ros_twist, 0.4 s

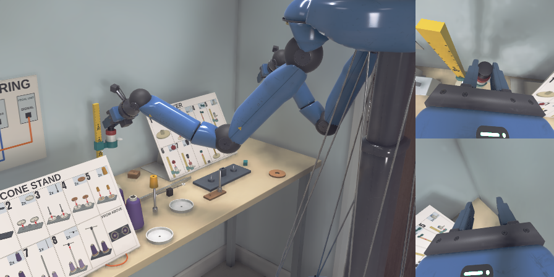R 558 -265 339, 67 -47 -57, -58 -82 0, 52. L 715 472 268, 82 0 -57, -2 -100 -3, 29. Base. Camera -643 1391 822, 64 -68 -36, -73 -69 1

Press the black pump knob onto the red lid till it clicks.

right_twist: {linear: {x: 0.000, y: 0.000, z: 0.000}, angular: {x: 0.00, y: 0.00, z: 0.00}}
right_gripper: {position: 0.052}
left_twist: {linear: {x: -0.003, y: 0.000, z: 0.032}, angular: {x: 0.00, y: 0.00, z: 0.00}}
left_gripper: {position: 0.000}
cmd_vel: {linear: {x: 0.000, y: 0.001}, angular: {z: 0.001}}
